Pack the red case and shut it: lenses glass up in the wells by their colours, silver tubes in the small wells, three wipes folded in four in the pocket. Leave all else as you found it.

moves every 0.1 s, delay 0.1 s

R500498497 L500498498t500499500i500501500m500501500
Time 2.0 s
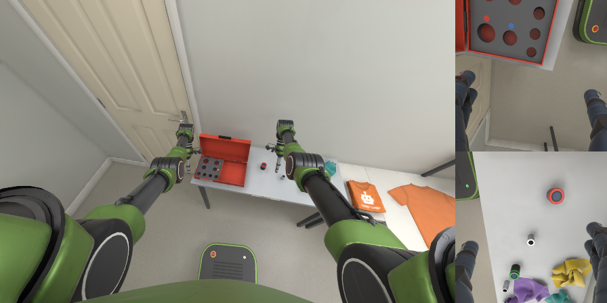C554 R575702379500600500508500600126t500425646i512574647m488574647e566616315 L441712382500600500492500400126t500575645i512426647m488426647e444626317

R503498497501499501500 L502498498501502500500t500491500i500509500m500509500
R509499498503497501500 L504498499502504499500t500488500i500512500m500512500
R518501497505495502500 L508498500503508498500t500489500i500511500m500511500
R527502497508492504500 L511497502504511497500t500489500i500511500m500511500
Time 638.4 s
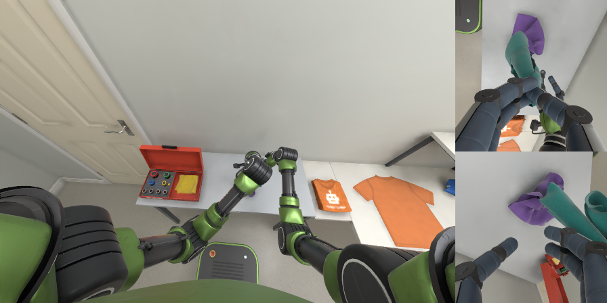C554 R547701361451586490465470411032t500475646i512524647m488524647e559655265 L529664340513597520491481598000t500502645i512500646m488496648e465655264

L487499500 B500489500
L486499500 B500489500
L485499500 B500488500
L483499500 B500486500
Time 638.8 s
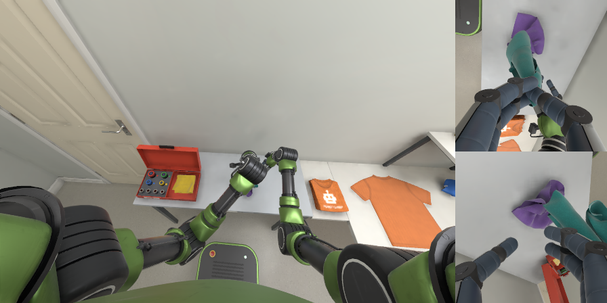C553 R552699363450586491464470412032t500475646i512524647m488524647e563653267 L529661342513597520492481598000t500502645i512500646m488496648e467654265

L482500500 B500485501
L482500500 B500485501
L481500500 B500485500
L480499501 B500484500
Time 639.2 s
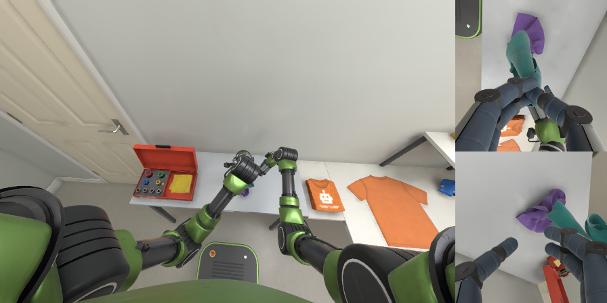C554 R553701362450586491465470411032t500475646i512524647m488524647e566655266 L525663342513597520491481598000t500502645i512500646m488496648e466657261

L479499501 B500483500
L479499501 B500483500
L480499501 B500484500
L480500500 B500484500
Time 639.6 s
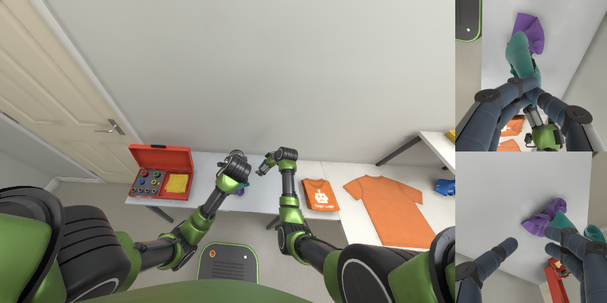C554 R551701360450586491464470412032t500475646i512524647m488524647e562655264 L515664340513597520492481598000t500502645i512500646m488496648e459658258

L479500500 B500484500
L479499500 B500484500
L481499501 B500484500
L482499501 B500485500
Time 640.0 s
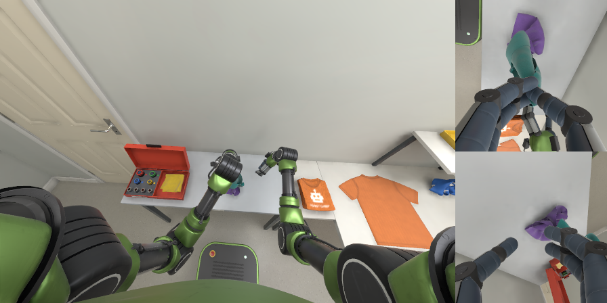C554 R551697362450586490465470411032t500475646i512524647m488524647e562651266 L509660342513597520491481598000t500502645i512500646m488496648e456655257

L483500501 B500486500
L483500500 B500487500
L484500500 B500488500
L485499500 B500489500
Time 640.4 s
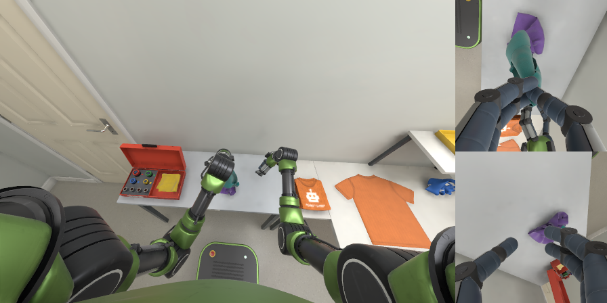C554 R548700362451586490466470411032t500475646i512524647m488524647e561654266 L499663342513597520490481598000t500502645i512500646m488496648e453658253

L487499500 B500490500
L488499500 B500492500
L490500499 B500493500
L492500499 B500494500
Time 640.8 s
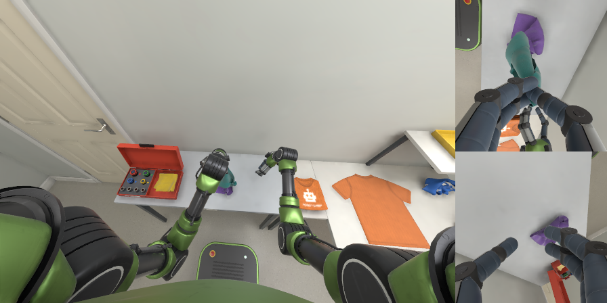C553 R546699365450586490465470411032t500475646i512524647m488524647e558653268 L493661346513597520491481598000t500502645i512500646m488496648e448657255

L493499499 B500496500
B500497500
L497499500
hold
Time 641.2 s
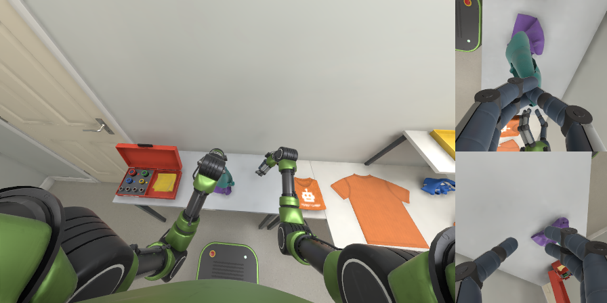C554 R548700362450586491463470412032t500475646i512524647m488524647e558654265 L493663344513597520493481598000t500502645i512500646m488496648e447658254

hold
hold
hold
hold
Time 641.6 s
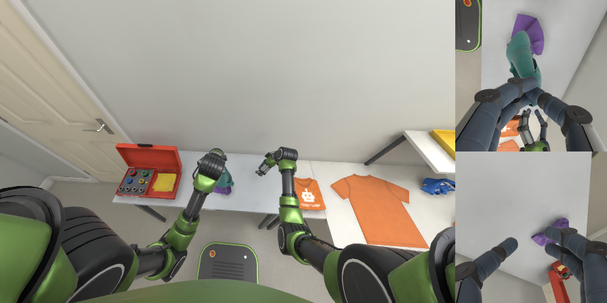C554 R548700362450586491463470412032t500475646i512524647m488524647e558654265 L493663344513597520493481598000t500502645i512500646m488496648e448658254

R498499495502501501500
R495500489504503503500
R492500482507505505500
R490500477510507507500
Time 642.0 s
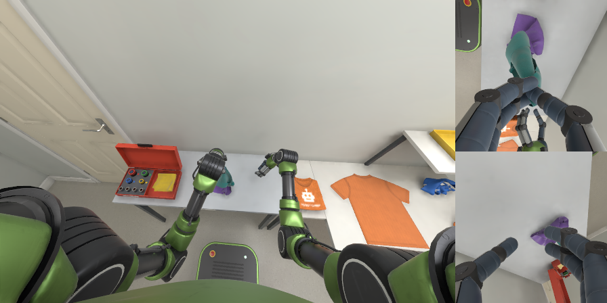C554 R547701359448585496461473412032t500475646i512524647m488524647e557656260 L493663344513597520493481598000t500502645i512500646m488496648e448658254

R488500472512508508500
R485500469513509509500
R483500469513509510500
R481501469514509510500
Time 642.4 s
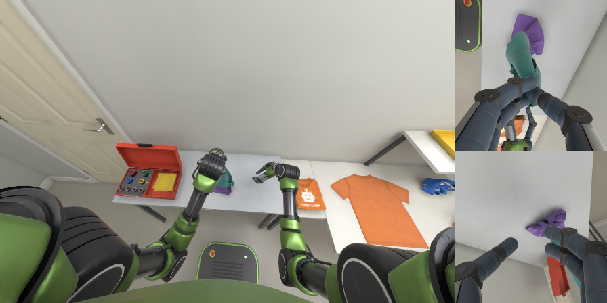C554 R542701349440578515454482413032t500475646i512524647m488524647e555658240 L493663344513597520493481598000t500502645i512500646m488496648e448658254

R480502470514509509500
R478502471514510509500
R477502472514510509500
R476503473514510509500
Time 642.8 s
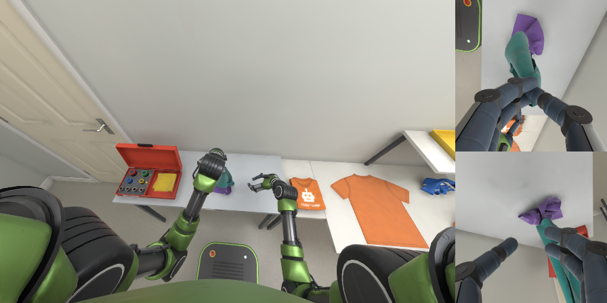C554 R534701340435567536445491417032t500475646i512524647m488524647e553656220 L493663345513597520493481598000t500502645i512500646m488496648e448658254

R478502475513509508500
R481502479512508506500
R485502484509506505500
R488501488507504504500
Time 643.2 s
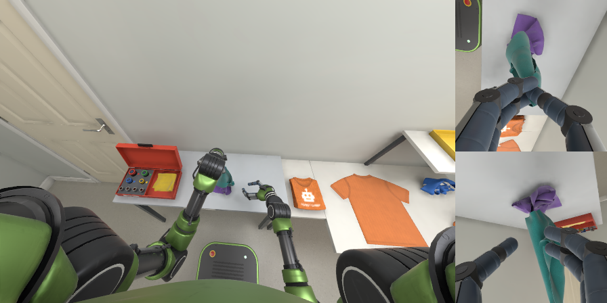C554 R527702333435556551437499422032t500475646i512524647m488524647e556653207 L493663345513597520493481598000t500502645i512500646m488496648e448658255

R493500493
hold
hold
hold
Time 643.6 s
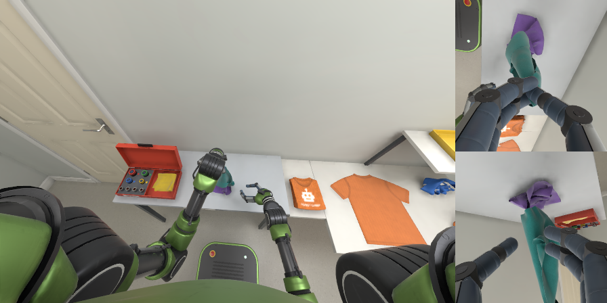C554 R525702332435553554436500423032t500475646i512524647m488524647e558652204 L493663345513597520493481598000t500502645i512500646m488496648e448658255

R502501496500501500500 L500499497500498499500
R506502493500503500500 L501498495500496498500
R510503489501505500500 L502498492499492496500
R514504486501506501500 L502497490499490494500
R517505483501507501500 L503496488499487493500
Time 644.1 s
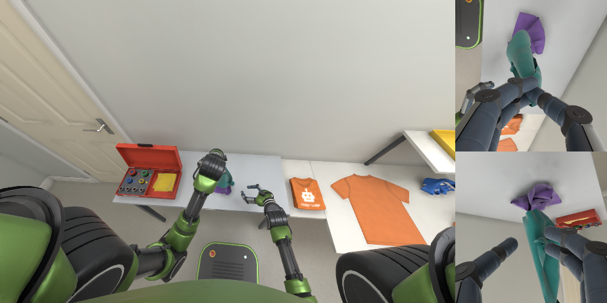C554 R528703329437552557433500426032t500475646i512524647m488524647e558650200 L493663343515597520486482597000t500502645i512500646m488497648e447658254

R520506481501508501500 L503496487499486492500
R520507480501509501500 L505496486499485492500
R520507480501509501500 L505496487498485492500
R518507481501509501500 L507496487498486492500
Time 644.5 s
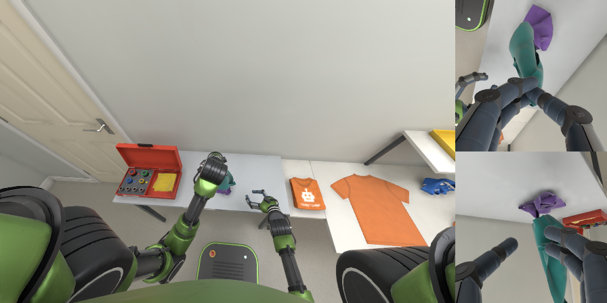C554 R534705323442551564426500433032t500475646i512524647m488524647e555647194 L495661339521595522468485594000t500502645i512500646m488497648e446658252

R517506482501509500500 L508496489498486492500
R513505485501507500500 L508497490499487491500
R510504487501506500500 L508496491500487489500
R507503489500505500500 L508497491500487489500
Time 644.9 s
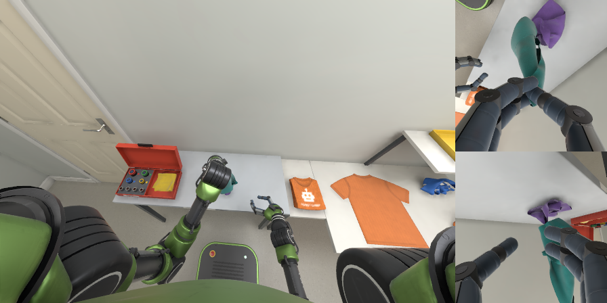C554 R540707317448550569420500440032t500475646i512524647m488524647e553644189 L498660335527593525451492587000t500502645i512500646m488497648e446658251

R506503490500505500500 L509496492500488488500
R506503491500505500500 L510497493500488488500
R506504491501504500500 L510497493500488488500
R505504491500504500500 L511497494501488488500
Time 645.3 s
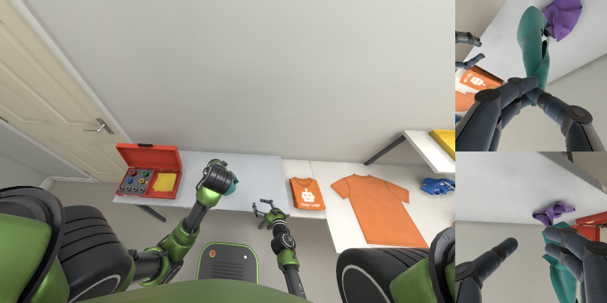C554 R543709314452550572417500445032t500475646i512524647m488524647e554642186 L502659333537588530437500578000t500502645i512500646m488498648e445658250

R504503491500504500500 L511496495501488488500
R504503492500504500500 L512496495500488488500
R504502493500504500500 L512497497500488489500
R503502494500503500500 L512497498499488488500
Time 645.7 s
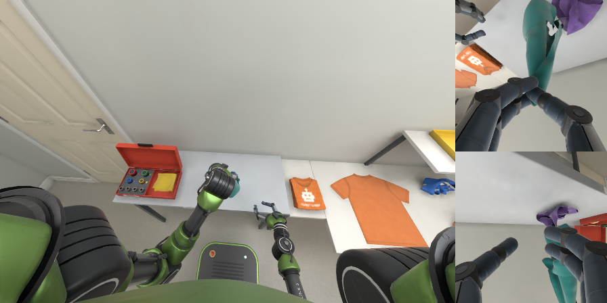C554 R544710311455550574414500449032t500475646i512524647m488524647e556641184 L506657331544582536427510567000t500502645i512500646m488498648e444658249

R502502495 L512497499498489488500
R502502496500501500500 L512497501497490487500
R502502497 L512497502496491487500
R501502497 L512497503495491486500
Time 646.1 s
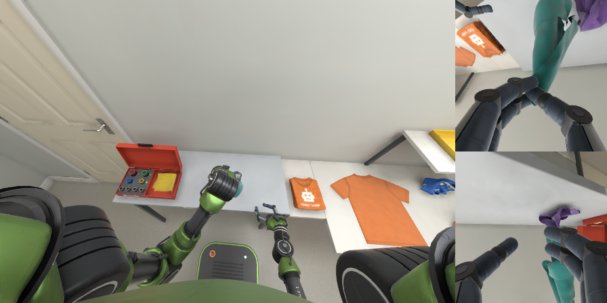C554 R545711309457550575413500450032t500475646i512524647m488524647e557640184 L510656331550577540421521558000t500502645i512500646m488498647e444658250

L513497504495491486500
R500501499 L513498505495491486500
L513498505495491487500
R500501500 L512498506496491487500
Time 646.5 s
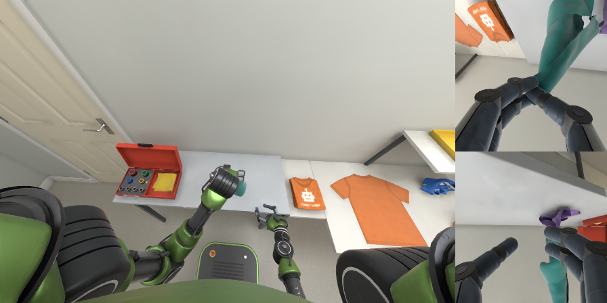C554 R546711309457550575413500451032t500475646i512524647m488524647e556640183 L516655333559569542420540545000t500502645i512500646m488498647e446658252

L512498506496491487500
L511498505496492488500
R499501499 L510498504496493489500
L507498503497495492500
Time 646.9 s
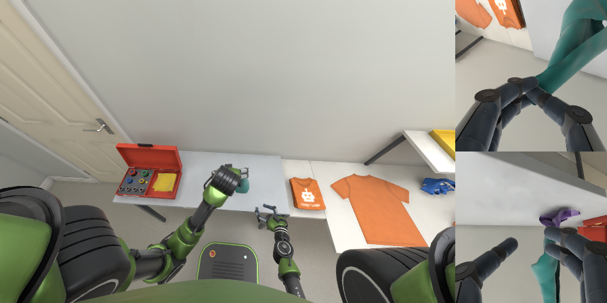C554 R546712309457550575413500451032t500475646i512524647m488524647e556640184 L520655335564562545423554534000t500502645i512500646m488498647e448658253

L505499502498496494500
hold
hold
hold
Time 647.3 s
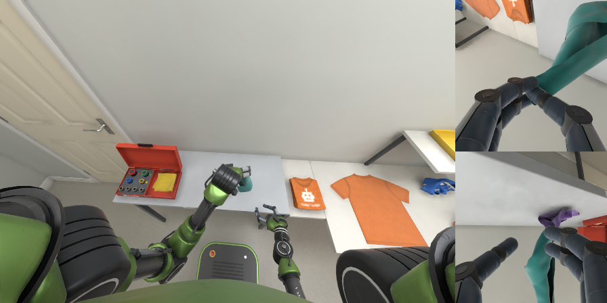C554 R546712309457550575413499451032t500475646i512524647m488524647e556640184 L522654336566559547426560529000t500502645i512500646m488498647e448658253

hold
hold
R500500500 L500500499
L501500499
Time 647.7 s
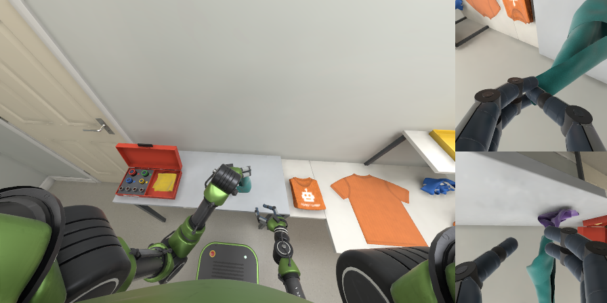C554 R546712309457550575413500451032t500475646i512524647m488524647e556640184 L522654336566559547426560529000t500502645i512500646m488498647e448658253

hold
hold
hold
hold
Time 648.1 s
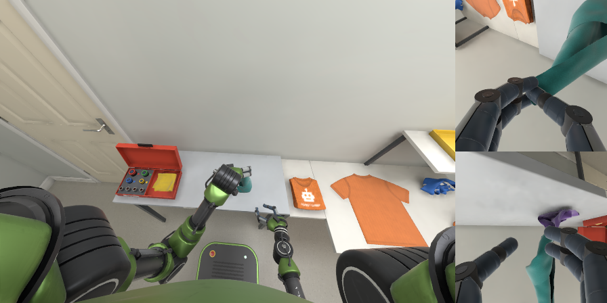C554 R546712309457550575413500451032t500475646i512524647m488524647e556640184 L522654336566559547426560529000t500502645i512500646m488498647e448658253

hold
hold
hold
hold
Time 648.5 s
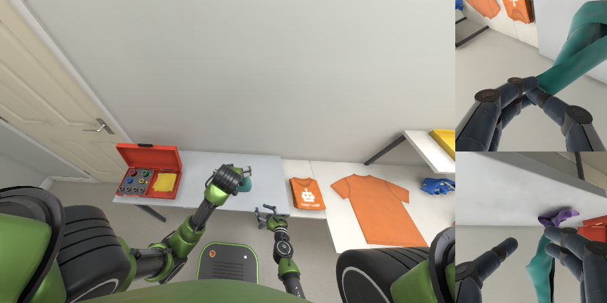C554 R546712309457550575413500451032t500475646i512524647m488524647e556640184 L522654336566559547426560529000t500502645i512500646m488498647e448658253

hold
hold
hold
hold
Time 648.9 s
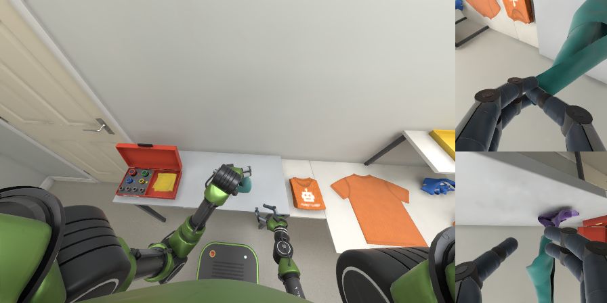C554 R546712309457550575413500451032t500475646i512524647m488524647e556640184 L522654336566559547426560529000t500502645i512500646m488498647e448658253

hold
hold
hold
hold
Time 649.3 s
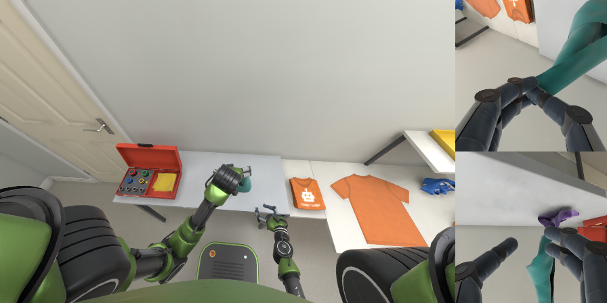C554 R546712309457550575413500451032t500475646i512524647m488524647e556640184 L522654336566559547426560529000t500502645i512500646m488498647e448658253

hold
hold
R493498501501503500500
R487496501501505500500
R481496501500507500500
